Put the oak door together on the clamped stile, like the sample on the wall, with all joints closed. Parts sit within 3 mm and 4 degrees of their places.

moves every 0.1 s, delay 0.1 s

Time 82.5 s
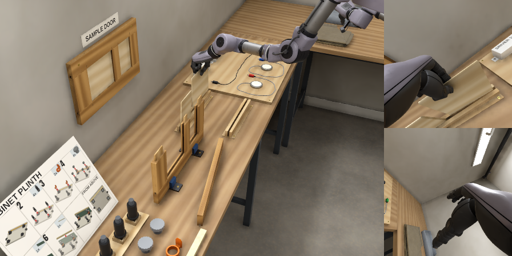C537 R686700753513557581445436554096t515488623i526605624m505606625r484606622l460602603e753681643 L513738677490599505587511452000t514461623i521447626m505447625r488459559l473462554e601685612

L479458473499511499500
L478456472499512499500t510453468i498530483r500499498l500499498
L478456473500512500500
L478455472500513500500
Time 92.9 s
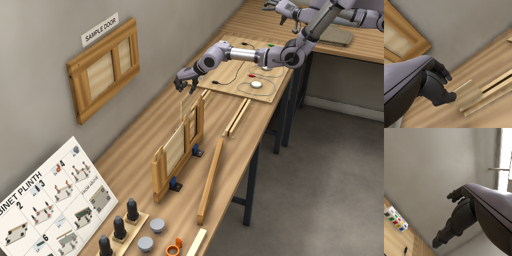C537 R606700744470557577426436519096t515488623i526605624m505606625r484606622l460602603e719681683 L499743637492600503590509457030t515476624i523430625m505431625r489459566l473462559e601683605

L500514501
L501521501
L500522500
L500520500
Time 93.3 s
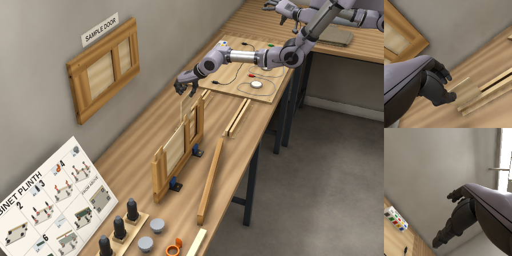C537 R606700744470557577426436519096t515488623i526605624m505606625r484606622l460602603e719681683 L499749638492600503590509458030t515476624i523430625m505431625r489459566l473462559e600682606

L500515500
L500509500
hold
hold
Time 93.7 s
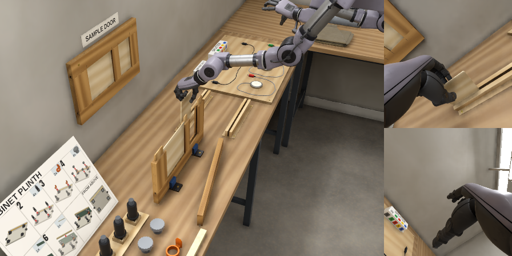C537 R606700744470557577426436519096t515488623i526605624m505606625r484606622l460602603e719681683 L499754638492600503590509458030t515476624i523430625m505431625r489459566l473462559e598681607

hold
Lt500498500i500501500m500502500
Lt500495500i500504500m500505500
Lt500495500m500505500
Lt500495500i500504500m500505500
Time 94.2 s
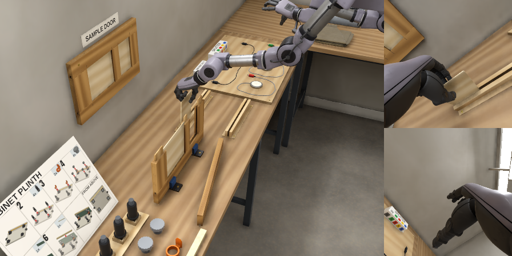C537 R606700744470557577426436519096t515488623i526605624m505606625r484606622l460602603e719681683 L499754638492600503590509458022t515471624i522434625m505436625r489459566l473462559e598681607

Lt500496500i500504500m500505500
Lt500496500i500504500m500505500
Lt500496500i500504500m500505500
Lt500496500i500504500m500505500
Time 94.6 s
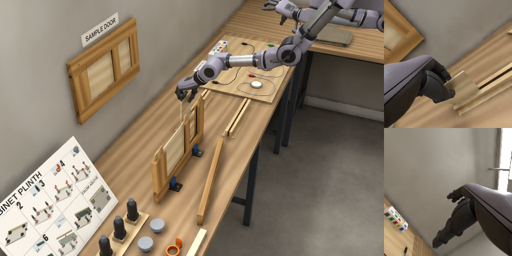C537 R606700744470557577426436519096t515488623i526605624m505606625r484606622l460602603e719681683 L499754638492600503590509458011t515466624i522439625m505442625r489459566l473462559e598681607

Lt500495500i500504500m500505500
Lt500495500i500504500m500505500
Lt500495500i500504500m500505500
Lt500500499i500504500m500500499
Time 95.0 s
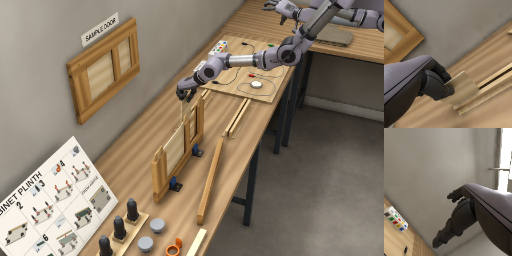C537 R606700744470557577426436519096t515488623i526605624m505606625r484606622l460602603e719681683 L499754638491600503590509458004t515463625i521443625m505446626r489459566l473462559e598681607

Lt500500499i500505500m500500499
Li500505500
Lt501488496i500504498m500506497
Lt504468486i499513493m500515492r500500498l500500498
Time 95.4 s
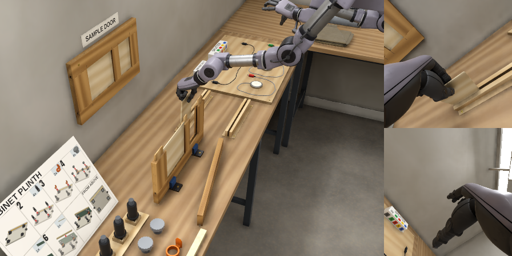C537 R606700744470557577426436519096t515488623i526605624m505606625r484606622l460602603e719681683 L499754638492600503590509458003t515464624i521447626m505446625r489459566l473462559e598681607

Lt507453471i498522487m500522486r500500497
Lt509452467i498525486m500525484l500500497
L500498500r500500497
L500488500t509454468m500525483r500500497l500500498
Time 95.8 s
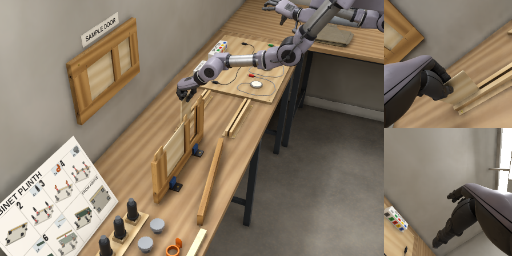C537 R606700744470557577426436519096t515488623i526605624m505606625r484606622l460602603e719681683 L499754638491600503590509458000t514460623i521446625m505446625r489459562l473462556e598681607

L500476500l500500498
L500463500i498526485r500500497l500500498
L500454500
L500448498r500499497l500499498
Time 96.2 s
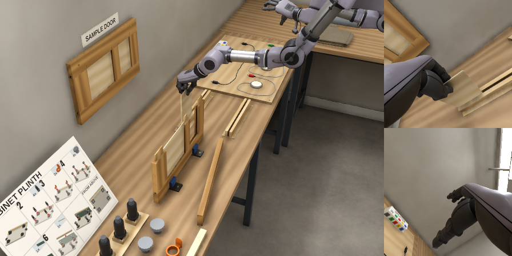C537 R606700744470557577426436519096t515488623i526605624m505606625r484606622l460602603e719681683 L499738638491600503590509458000t514460623i521446625m505446625r488459558l473462554e602683605

L501448494
L502449487
L502451481t510454468m500526482r500499499l500499498
L503456472
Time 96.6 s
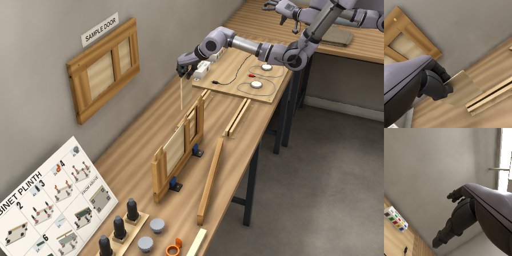C537 R606700744470557577426436519096t515488623i526605624m505606625r484606622l460602603e719681683 L500719633491600503590510458000t514460623i521446625m505446625r488458557l473461552e603684601

L505460464
L506465457
L506469454
L506470452
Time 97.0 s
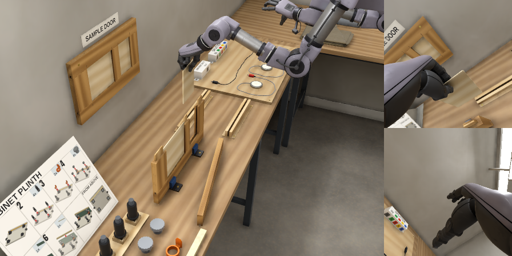C537 R606700744470557576426436519096t515488623i526605624m505606625r484606622l460602603e719681684 L502704616491600503590509458000t514460623i521446625m505447625r488458556l472461551e602684584

L507471452
L507472454
L506476459
L504484469501501500500
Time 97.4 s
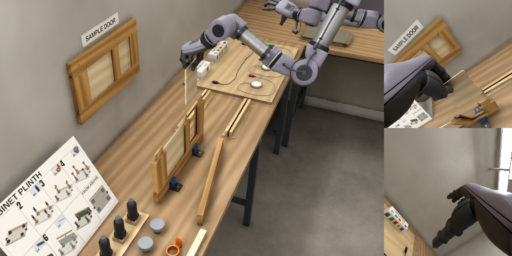C537 R606700744470557576426436519096t515488623i526605624m505606625r484606622l460602603e719681684 L505692596491600503590509458000t514460623i521446625m505447625r488458556l472461551e601677558

L503493478
L502505488
L500513496
L500512499
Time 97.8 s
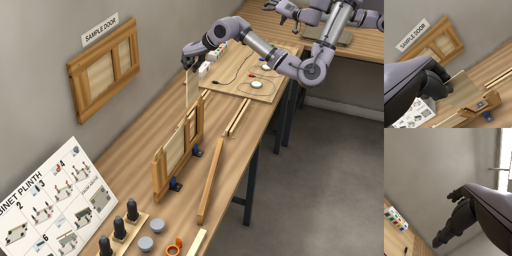C537 R606700744470557577426436519096t515488623i526605624m505606625r484606622l460602603e719681683 L506695592491600504590510458000t514460623i521446625m505447625r488458556l472461551e603673548

hold
hold
hold
hold
Lt511455469l500499500
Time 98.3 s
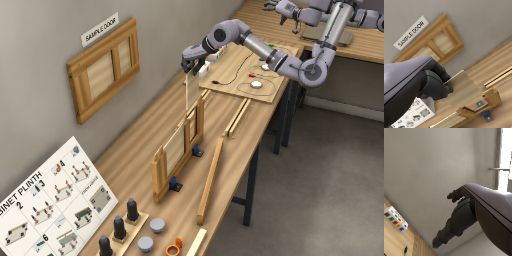C537 R606700744470557577426436519096t515488623i526605624m505606625r484606622l460602603e719681683 L506695592491600504590510458000t514460623i521446625m505447625r488458556l472461551e603673548

L500505500
L499514500
L500522500
L500524500
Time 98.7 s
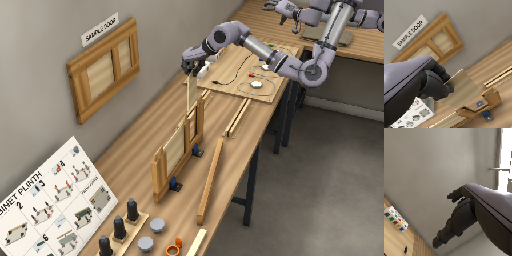C537 R606700744470557577426436519096t515488623i526605624m505606625r484606622l460602603e719681683 L505699592491600504590510458000t516460624i521446625m505448624r488458556l472460551e604675550

L500522500
L500518500
L500512500
L502510500
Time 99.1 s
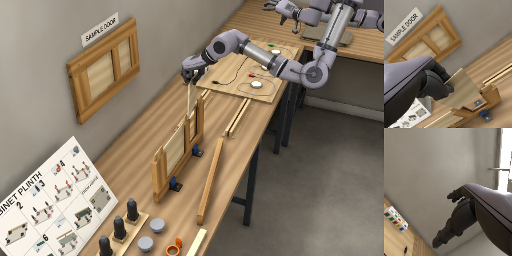C537 R605700744470557577426436519096t515488623i526605624m505606625r484606622l460602603e719681683 L505706592490599504590511457000t517460623i521445625m505448624r488458556l472460551e606677552

hold
Lt507454467i498526485m500523484
L503510499500500499500
hold
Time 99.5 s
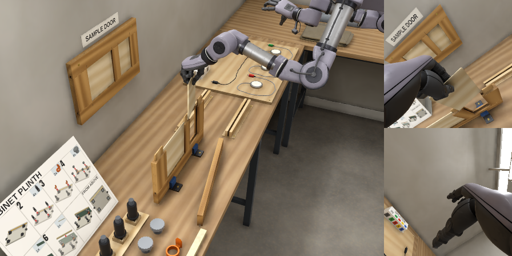C537 R605701744470557577426436519096t515488623i526605624m505606625r484606622l460602603e719681683 L505706592490599504590511457000t516459623i521445625m505448624r488458556l472460551e606677553

hold
L504505499
L504502499
L502501499
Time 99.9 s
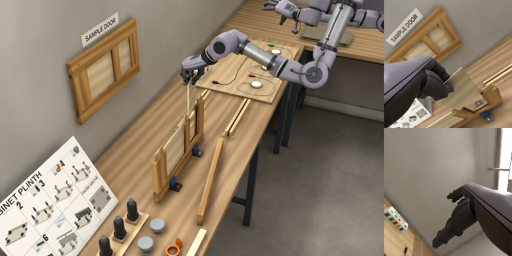C537 R606701744470557577426436519096t515488623i526605624m505606625r484606622l460602603e719681683 L505706592490599504590511457000t516459623i521444625m505448625r488458556l472460551e606677552

hold
hold
L501493500
L501484500
L500477500
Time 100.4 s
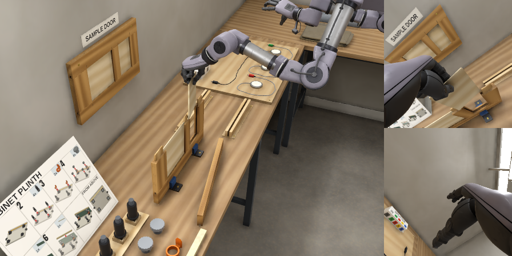C537 R606700744470557577426436519096t515488623i526605624m505606625r484606622l460602603e719681683 L506704592491599504590510457000t516459623i521444625m505448625r488458556l472460551e605676551

L499478500500501500500
L500487500500504499500
L500495500500506499500
L500499499500507499500
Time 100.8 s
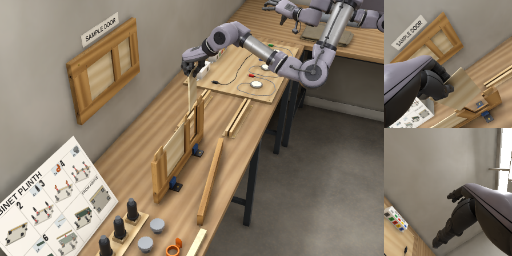C537 R606700744470557577426436519096t515488623i526605624m505606625r484606622l460602603e719681683 L505697592492600504588509453000t516459623i521444625m505448625r488458556l472460551e603673548

L500499499500508499500
L500499500500508499500
L500500500500507499500
hold
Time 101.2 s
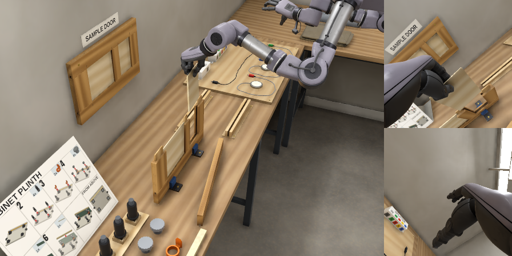C537 R606700744470557577426436519096t515488623i526605624m505606625r484606622l460602603e719681683 L506697592493600505583508445000t516459623i521444625m505448625r488458556l472460551e601670545

hold
hold
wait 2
L501501500500500502500
L501503500500500504500
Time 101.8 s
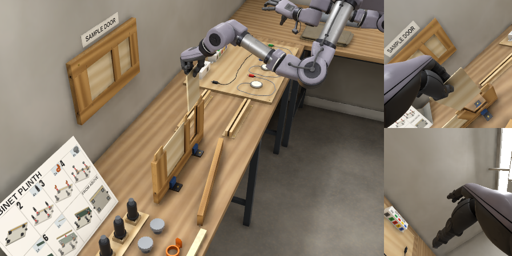C537 R606700744470557577426436519096t515488623i526605624m505606625r484606622l460602603e719681683 L506697592494600505582508443000t516459623i521444625m505448625r488458556l472460551e601670545

L501509500
L500513501501500502500
L500515501
L500515500
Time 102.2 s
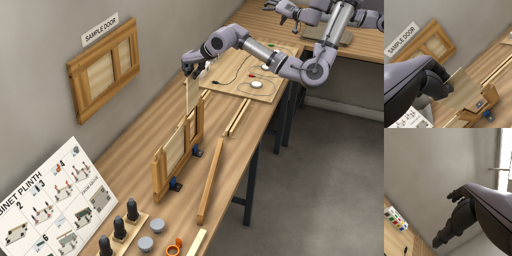C537 R606700744470557577426436519096t515488623i526605624m505606625r484606622l460602603e719681683 L506701592490599506581512443000t516459623i521444625m505448625r488458556l472460551e604672546

L500509500
hold
hold
L500504500499500500500
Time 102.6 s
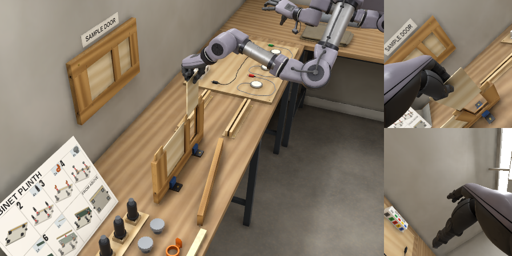C537 R606700744470557577426436519096t515488623i526605624m505606625r484606622l460602603e719681683 L506704592489599506582512443000t516459623i521444625m505448625r488458556l472460551e605673547

L500509500
L500511500
L500508500
L500505500
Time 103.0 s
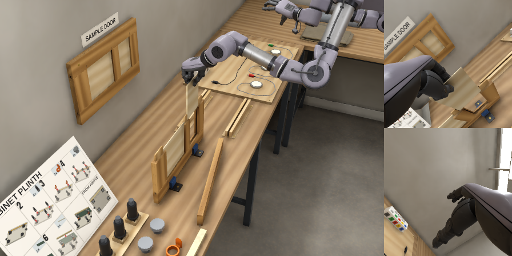C537 R606700744470557577426436519096t515488623i526605624m505606625r484606622l460602603e719681683 L506708592489599505581512443000t516459623i521444625m505448625r488458556l472460551e606674548

hold
hold
hold
L500512500
L500526500
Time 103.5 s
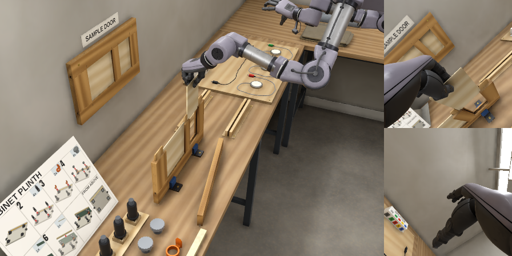C537 R606700744470557577426436519096t515488623i526605624m505606625r484606622l460602603e719681683 L506708592489599505581512443000t516459623i521444625m505448625r488458556l472460551e606675549

L501541500
L500548500
L500550500
L500547500
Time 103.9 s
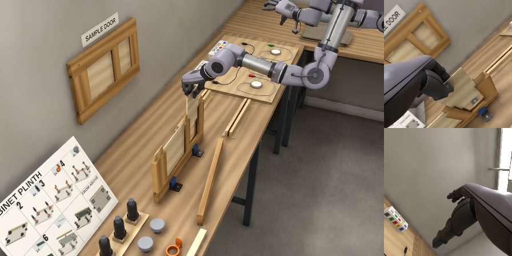C537 R606700744470557577426436519096t515488623i526605624m505606625r484606622l460602603e719681683 L506728592490599505581511443000t516459623i521444625m505448625r488458556l472460551e608680557

L500536500
L500526500499500500500
L500519500
L500517500
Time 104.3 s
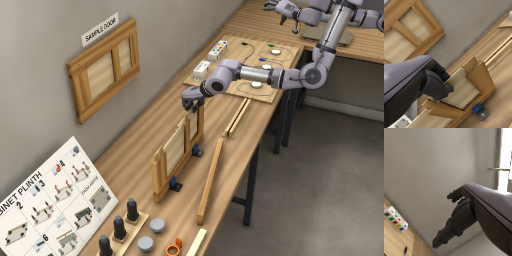C537 R606700744470557577426436519096t515488623i526605624m505606625r484606622l460602603e719681683 L506741592490599505581511443000t516459623i521444625m505448625r488458556l472460551e608682562

L500510500
L500503500
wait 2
Lt503474487i499514494m500513493
Lt500499500i500501500m500501500
L501501500t500501500i500499500m500499500
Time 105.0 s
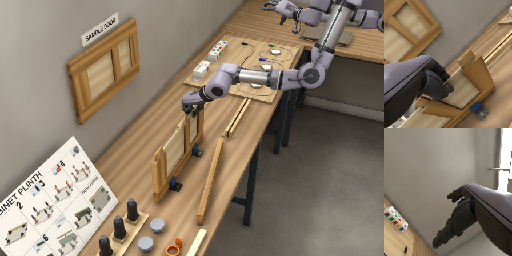C537 R606700744470557577426436519096t515488623i526605624m505606625r484606622l460602603e719681683 L505743592489599504581511443000t516460623i521444625m505447625r488458556l472460551e608682564

hold
Lt500500499i500499499m500500499
Lm500499499
Lt500504500i500496500m500495500
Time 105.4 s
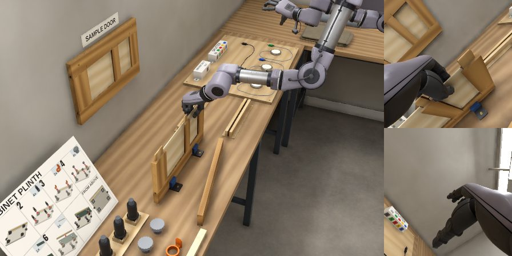C537 R606700744470557577426436519096t515488623i526605624m505606625r484606622l460602603e719681683 L506743592490599504581511443004t516462623i521441625m505445625r488458556l472460551e608683564

Lt499509501i501491500m500489500r500502505l500501504
Lt499512501i501489500m500488500r500502506l501503505
Lt499512501i501489500m500488500r500502506l501502506
Lt500511500i501490500m500490500r500500505l500501504
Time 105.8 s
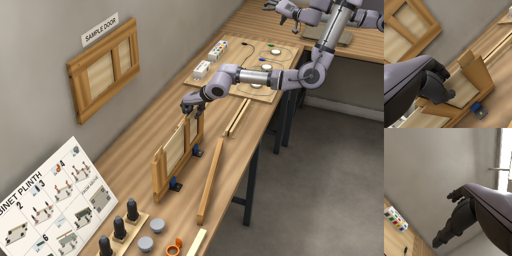C537 R606700744470557577426436519096t515488623i526605624m505606625r484606622l460602603e719681683 L506743592490599504581511443028t515474624i523430625m505432625r489460562l473462556e608683564

Lt500509500i501492500m500492500l500500503
Li500496500r500500502l500500502
Lr500500501
hold
